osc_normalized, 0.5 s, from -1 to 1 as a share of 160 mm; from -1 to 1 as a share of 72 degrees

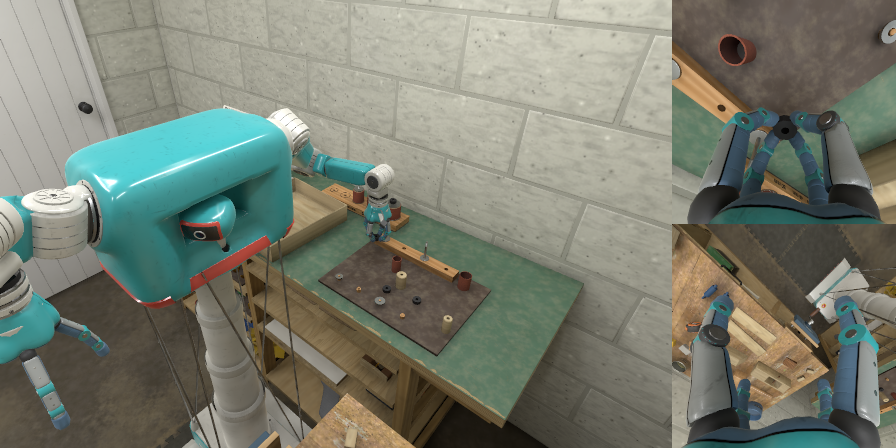R 298 -379 454, 1 -9 -100, 2 100 -9, 126, tips 0 -73 123, 72 0 123, 0 72 123, -72 0 123. L 155 524 97, 1 -1 -100, 5 -100 1, 19, tips 0 18 123, 17 0 123, 0 -14 123, -16 0 123. Base. Camera 775 -360 901, -55 61 -58, 75 66 -1

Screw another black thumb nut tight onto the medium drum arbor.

[0.000, 0.000, 0.000, 0.000, 0.000, 0.000, -1.00, 0.000, 0.000, 0.000, 0.000, 0.000, 0.000, 0.000, 0.000, 0.000, 0.000, 0.000, 0.000, -0.306, 0.267, 0.112, -0.001, -0.002, 0.251, 0.93, 0.000, 0.000, 0.000, 0.000, 0.000, 0.000, 0.000, 0.000, 0.000, 0.000, 0.000, 0.000, 0.000, 0.000, 0.000]
